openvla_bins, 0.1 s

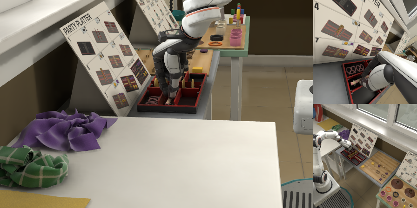R 38 -35 1485, 4 93 37, -52 -29 80, 0, tips 21 54 177, 23 79 177, 9 62 106, -14 57 94, -30 56 85. Base. Camera 1266, -4 -93 -35

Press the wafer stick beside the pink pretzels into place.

128 126 127 128 128 128 0 128 128 128 128 128 128 128 128 128 128 128 128 128 128 128 128 128 128
